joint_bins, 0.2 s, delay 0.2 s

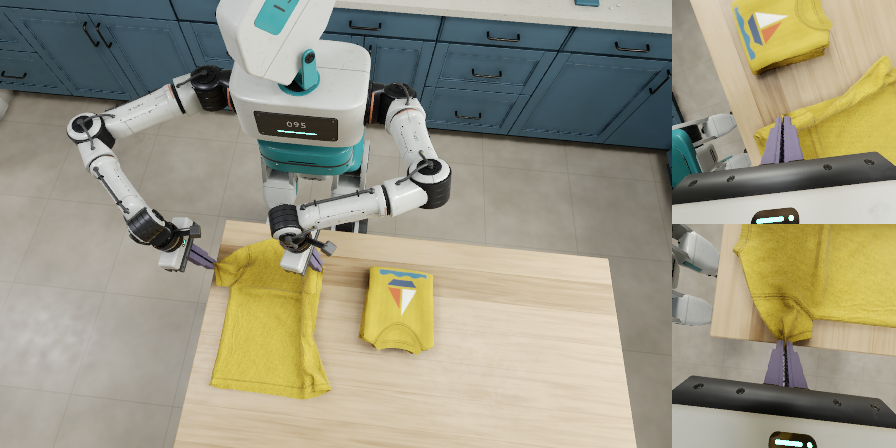R joints 89 60 -90 107 101 -78 -43, 444 -219 32, 0 29 -96, 100 -2 -1, 4. L joints 113 16 -101 90 108 -97 150, 445 84 126, 0 21 -98, 98 -19 -4, 3. Torso joints 316. Base. Camera 771 170 1155, -40 -5 -92, -11 99 0

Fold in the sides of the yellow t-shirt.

127 129 129 127 129 129 126 2 130 140 126 137 127 132 127 2 128 128 128 128
